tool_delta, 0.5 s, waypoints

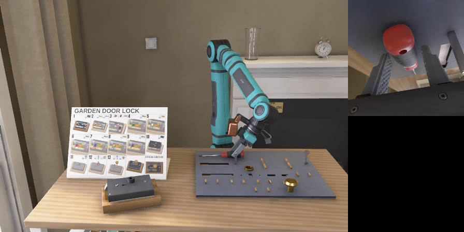R 254 640 1319, -57 82 4, -7 0 -100, 44. Camera 681, -1 33 94, 100 3 0

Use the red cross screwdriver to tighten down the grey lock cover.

R505499508500500500460
